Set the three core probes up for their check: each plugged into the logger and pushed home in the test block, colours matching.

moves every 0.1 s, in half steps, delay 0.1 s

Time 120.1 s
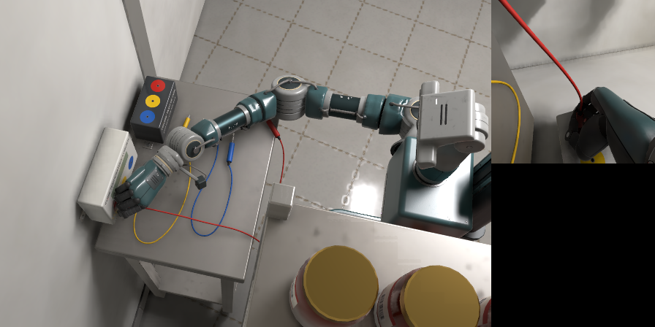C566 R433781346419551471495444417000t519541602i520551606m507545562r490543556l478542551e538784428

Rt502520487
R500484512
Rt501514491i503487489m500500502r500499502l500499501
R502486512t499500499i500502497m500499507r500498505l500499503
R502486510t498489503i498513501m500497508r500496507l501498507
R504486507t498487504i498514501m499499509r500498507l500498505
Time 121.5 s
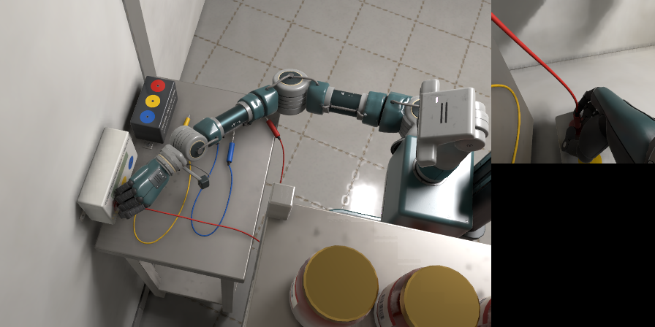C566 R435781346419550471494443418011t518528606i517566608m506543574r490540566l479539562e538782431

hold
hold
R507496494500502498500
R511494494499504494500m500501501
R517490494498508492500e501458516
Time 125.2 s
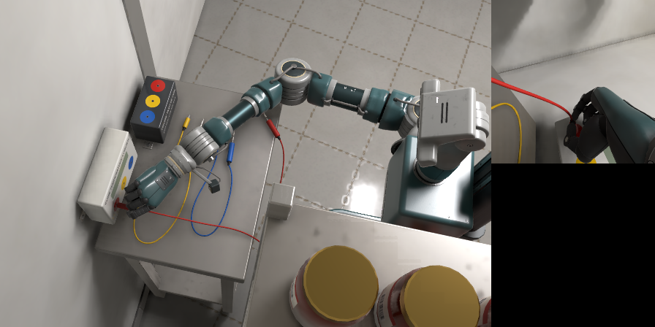C566 R440779346421557476483443420001t518534607i519555607m506545562r490542556l478542551e539775435

R501500496t500499500i500501500r500499500e499510494
Rr500499500
Rt500498500i500502500
Rt500497500i500503500
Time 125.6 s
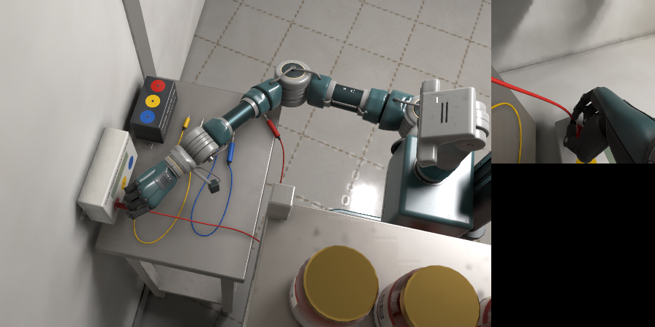C566 R440779346421557476483443420002t518533607i519556607m506545562r490542556l478542551e539777434

Rt500499500i499505501m500499505r500500503l501498502
Rm500498507r500499504l501498505
Rm500499508r500499507l500499504
Rt499501500m500500506l500499503
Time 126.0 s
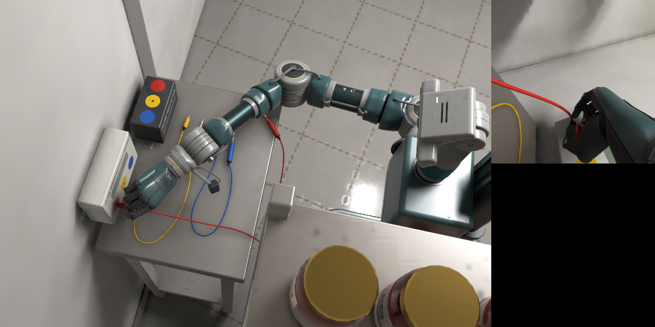C566 R440779345421557476483443420005t518532607i519561607m506543568r490541560l479540554e539777434

R501502496m500500505r500499504e499510494
Rm500500502r500500502l500500502
R501504496m500500502r500500502l500500502
Rr500500502
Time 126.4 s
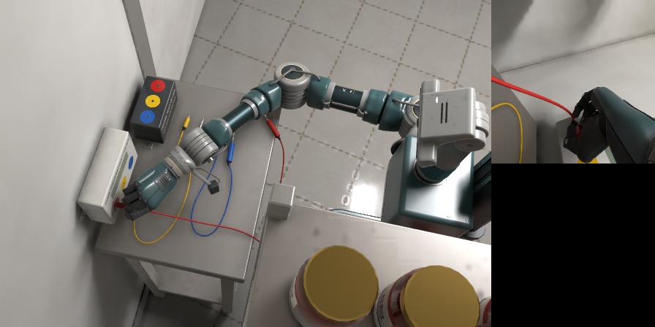C566 R439779345421557476483443420005t517533606i519561607m506543573r490540564l478539557e539778433

Rl501500502
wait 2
Rt500503500i500497500
Rt500505500i500495501
Ri500495500
Rt500498500i500495500
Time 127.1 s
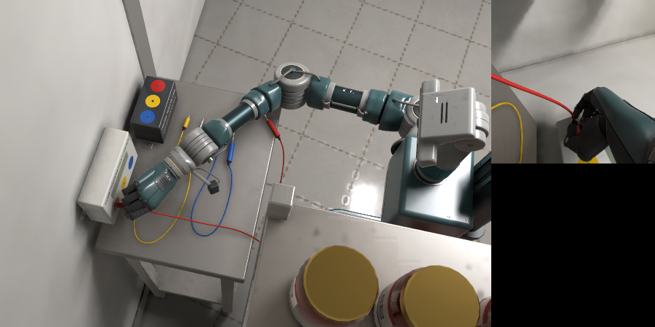C566 R439780345421557476483443420000t517535607i518558608m506543574r490540566l479539559e539778433

Rt501501498i501496498
Rt501508494i502491494m500500497r500500497l500500498
Rt502516491i503487491
Rt502515491i503487491m500500497r500500497l501500497
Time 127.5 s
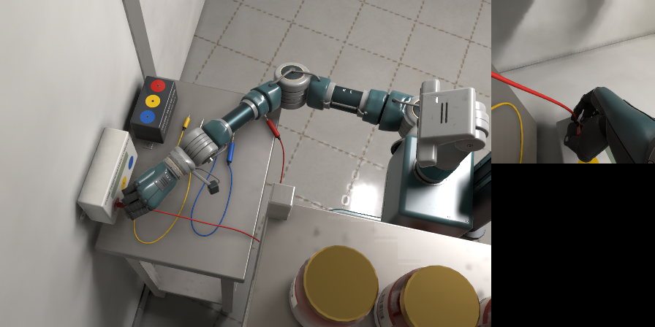C566 R439780345421557476483443420000t518537605i519553606m506543573r490540565l479539558e539778433

Rt500510495i501492496m500500497r500500497
Rt500504499i501497500m500500497r500500497l501501498
Rm500500497r500500497l500500498
Rt499506498i499496499m500500497r500500497l500500498
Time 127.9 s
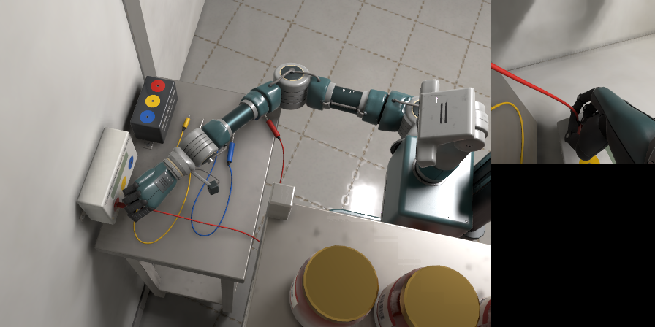C566 R439780345421557476483443420000t519540605i521550606m506543569r490540561l479540555e539779433

Ri500495498m500500497l500500498
Rt500507497m500500497r500501497l500501498
Rt500508496i500495497r500500498
Rt500504498i499498498m500500501r500500501l500500501
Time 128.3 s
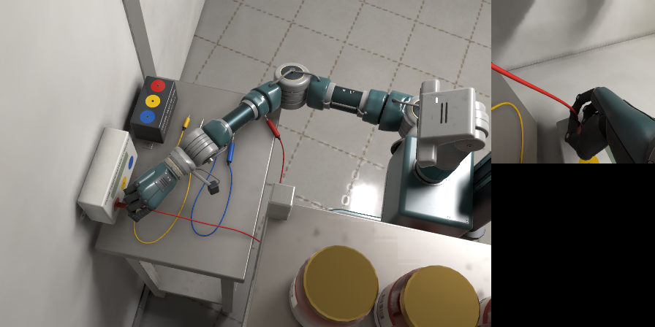C566 R439780345421557476483443420000t519540606i522549607m506543565r490540558l479540553e539779433

Rt499497500i498506500m500500506
R502496498t499493501i498511501m500501508r500500506l500500504
Rt499492501i498512501m500500506l500499503
Ri498509501m500500504
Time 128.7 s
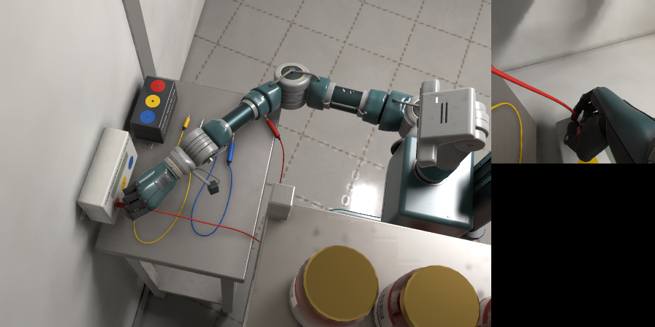C566 R439779345421557476483443420000t518535606i519557607m506544571r490540562l478540555e539779433

Rt499497500i499503501m500500502r500500502l500500502
Rt499500500r500500502l500500502
Rt500501500i500499500
Rl500500501
Rl501500501
hold
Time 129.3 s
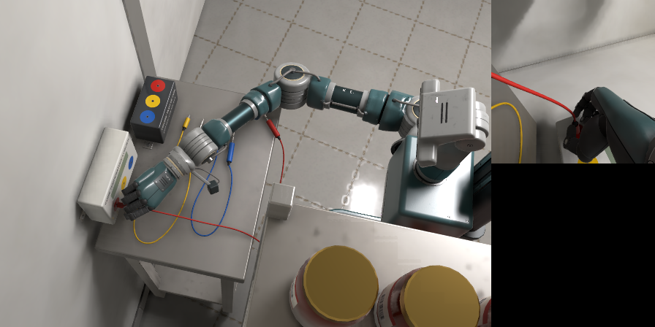C566 R439779345421557476483443420006t518532607i518562608m506543574r490540566l479539559e539778433

hold
R504498497
R504498499
R504496499
hold
R504498497
hold
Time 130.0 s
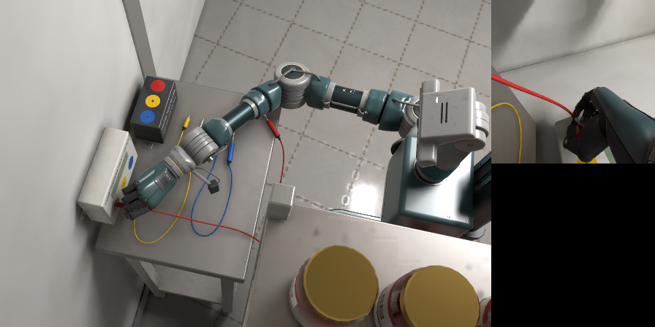C566 R439779345421557476483443420006t518532607i518562608m506543574r490540566l479539559e539778433

hold
Rt500503500i500497500
Rt500504498i500496498
R502500500t501513493i502487493m500500498r500501498l500500498
R504498499t503521486i505481487m500500497r500500497
Rt503521486i504481487m500500497l500500497
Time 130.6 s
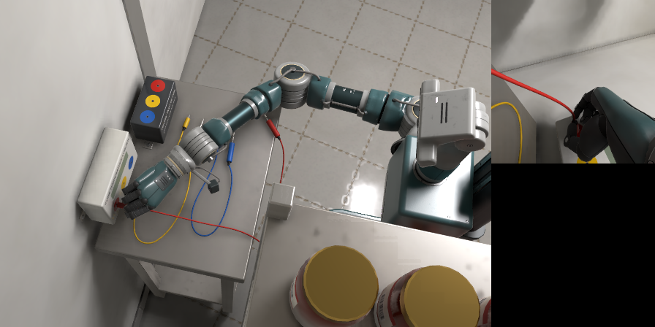C566 R439779346421557476483443420001t518535606i518559607m506543573r491540565l479540558e539778434

R504498497t502520488i504482489m500500497r500500497
Rt502518488i504483490m500500497r500500497l501501498
Rt501516490i503486492m500500497l501501498
Rt500512492i502489494m500500497r499500497l500501498
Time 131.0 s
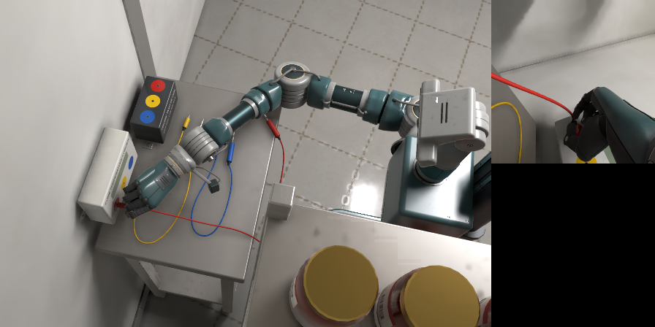C566 R440779346421557476483443420001t519535607i518558607m507544569r491540561l479540555e539778434

Rt500509494i502492496m500500497l500500498
R502498498t499506495i501495497m500500497r500501497l500500498
R500498500t499504496i501497498m500500497l500501498
R498500500t499503497i500498499m500501498
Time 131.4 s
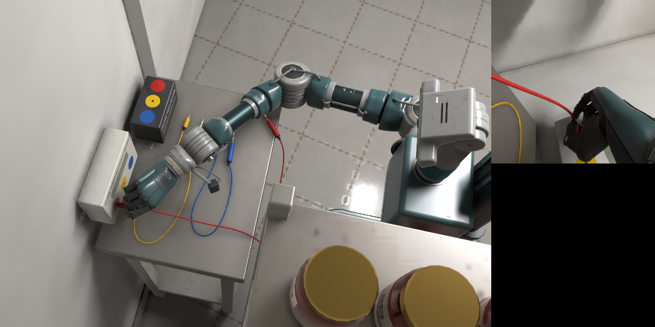C566 R439779346421557476483443420001t519535607i519558607m507544565r490540558l479541553e539778434

R496500503t499503498i500499500r499502499
Rt499504498i500498499m500501500
R500500500t499505498i501496498
hold
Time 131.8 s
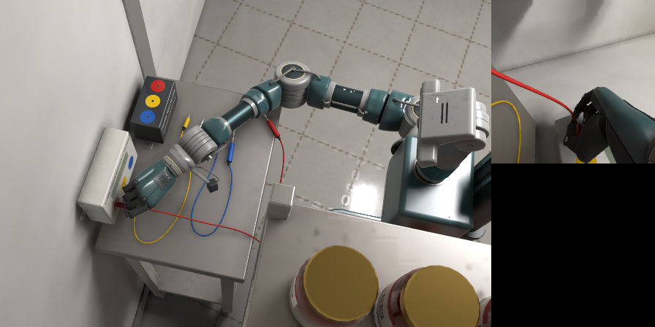C566 R439779346421557476483443420002t519535606i518559607m507545564r490542557l478542552e539778434

Rt499506498i501494498m500500499r500501499
Rt499507497l500500499
Rt499510495i501491495
R498500500t501517490i503485491m500500501r500500501l500500501
Rt501521486i504481487r500500501l501500501
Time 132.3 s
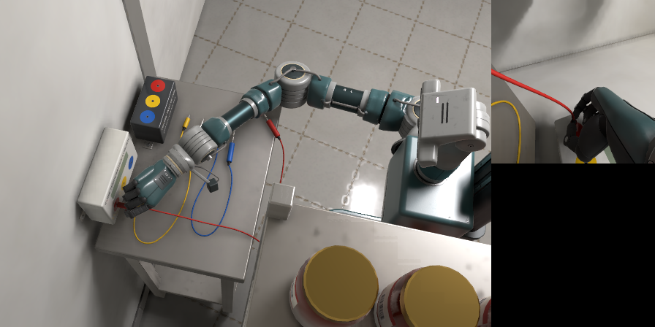C566 R439779346421557476483443420002t519535606i518558607m507545563r490543556l478542551e539778434

R496502503
R495502503m500500499r500500499l500500499
R493502504
R493502504t501521487
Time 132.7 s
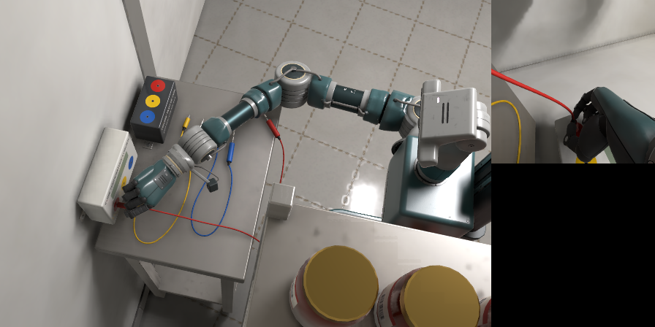C566 R439779346421557476483443420002t519535606i519558607m507545564r490543557l478542552e539777434

hold
hold
Rt500520488i503482489
hold
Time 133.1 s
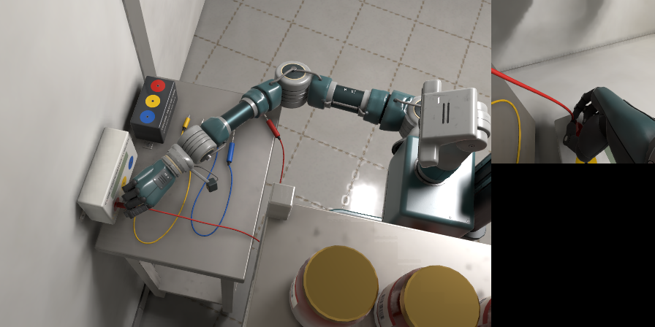C566 R438779346421557476483443420001t519535606i519558607m507545563r490543556l478542551e539777433

R495502503t500519488i503483489
hold
R493502506
R491502506
R491502506
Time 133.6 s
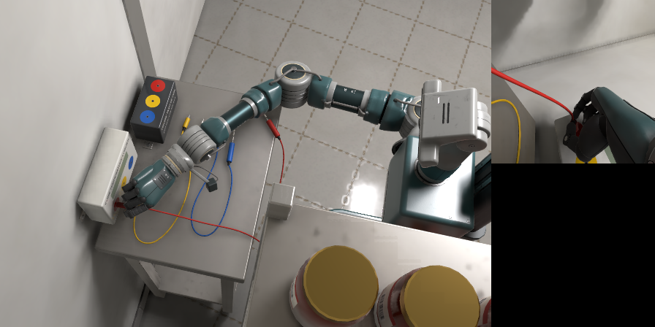C566 R438779346421557476483443420001t520535607i519558607m507545563r490543556l478542551e539777433

R489504506t499521486i503482489
R489504508
Ri503481489
hold
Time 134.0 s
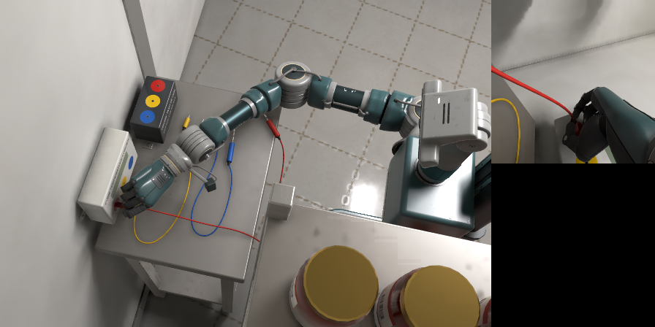C566 R438779346421557476483443420001t521535607i519558606m507545563r490543556l478542551e538777433

hold
Ri503482489
R491502508
R489502508
R488504511
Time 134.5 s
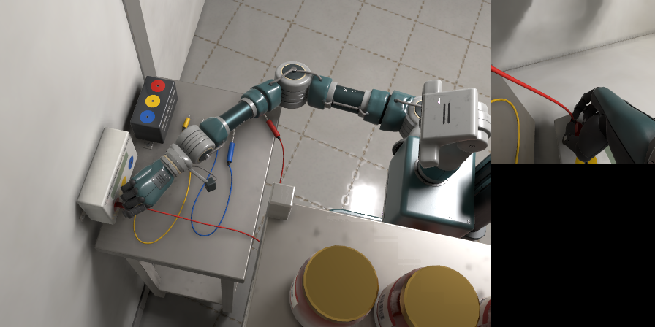C566 R438779346421557475484443420001t521535607i519558606m507545563r490543556l478542551e538777433

hold
Rt499520487i503483490
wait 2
R499502504t499511494i501491495
R508500498t499500500i500499500
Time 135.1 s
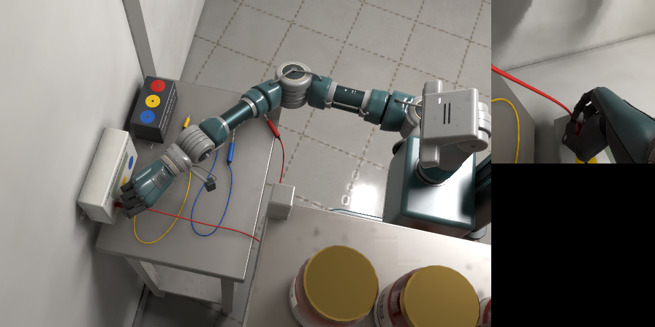C566 R437779346421557475484443420001t521535606i519558606m507545563r490543556l478542551e538776433

R507500496t500499500i500501500
R508498498t500498500i500502500
R515492501t500497500i500502500
R523486503t500496500i500503500
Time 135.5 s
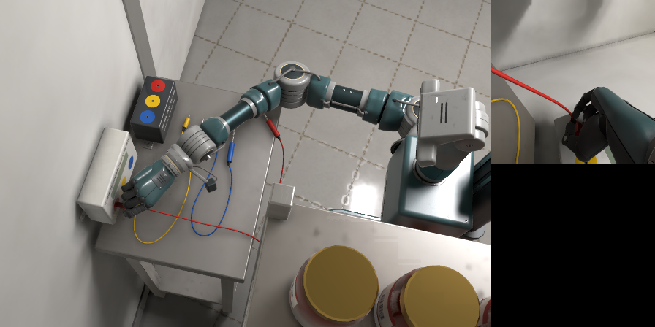C566 R438779347421557476483443420003t521534607i519559607m507545563r490543556l478542551e539777434

R534478505500498500500t498494501i499505500m500499505r500500503l501498504e509518516
R540474506t498496500i499505501m500498507r500499504l500499503e509526514
R534476507t497497500m500499509r500498507l501498506e509522513
R525482503l500500503e506514507
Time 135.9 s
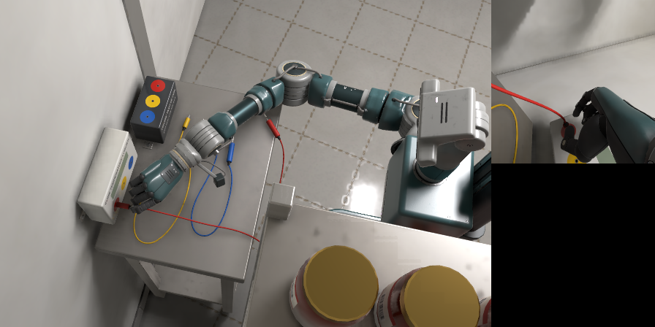C566 R444775348421557476483443420010t519529607i518564607m507543567r490542559l478540554e541781437

R522492498m500501504r500500503l500500503e505516503
R523496493r500500502l500500502e504524497
R535496491r500500502e505532497
R550496486e509544496
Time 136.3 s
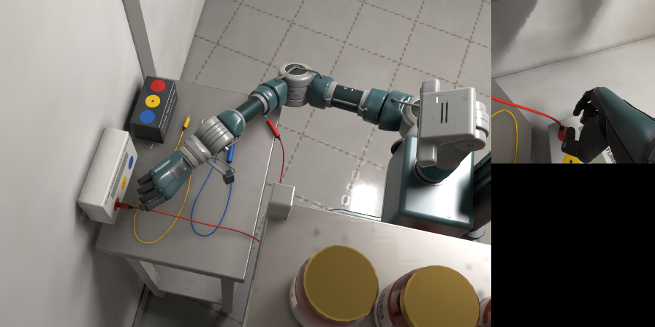C566 R449772349421557475483443420012t518528607i518565608m507544573r490541564l478540558e542785438

R562494485503498504500l501500501e513554493
R568492484506494507500r500499501e514554491
R502502498500500500500
hold
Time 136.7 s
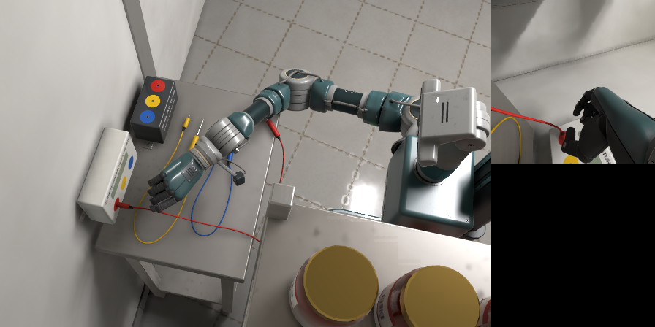C566 R455771348421557476484443420012t518528607i518565608m507544574r490541565l479539559e543790438

R502502498
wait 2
R502500498500500500500
Re500486508
hold
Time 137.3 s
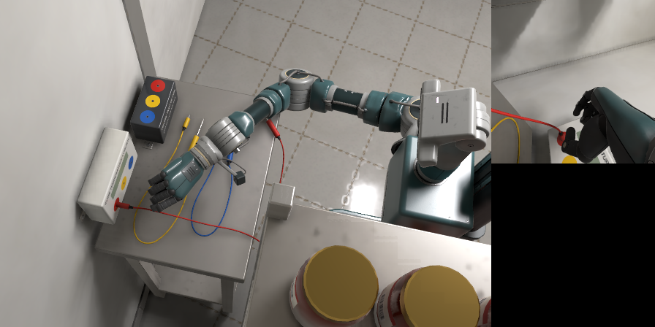C566 R455771348421556475484442420012t518528607i518565608m507544574r490540566l479539559e543790438

Re500480508
hold
hold
hold
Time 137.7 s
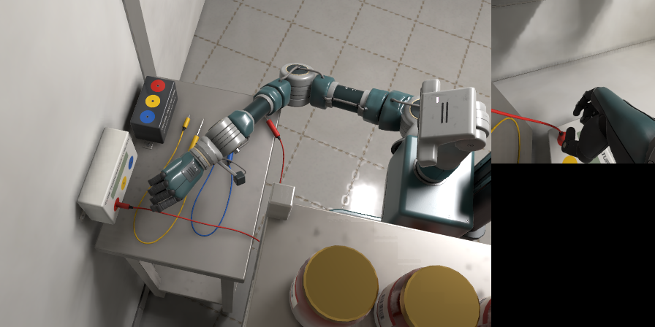C566 R455771348421556475484442420012t518528607i518565608m507544574r490540566l479539559e543787440

hold
R502496498
R502484498e500484500
R504468497e500468500
R504454497e500456500
